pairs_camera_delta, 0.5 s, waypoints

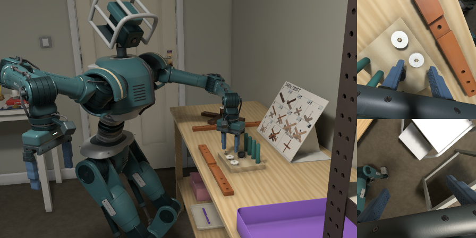R -309 134 876, 3 95 31, -36 30 -89, 110. L 219 122 1510, 3 95 31, -78 -17 60, 48. Base. Camera 659, -3 -95 -31

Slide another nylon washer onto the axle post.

R: position x=+0 y=-1 z=+0 | L: position x=+2 y=+32 z=+10 rotation rx=-0.7 ry=+0.1 rz=-0.2 | base forward=+0 left=+0 turn_left=+0.0
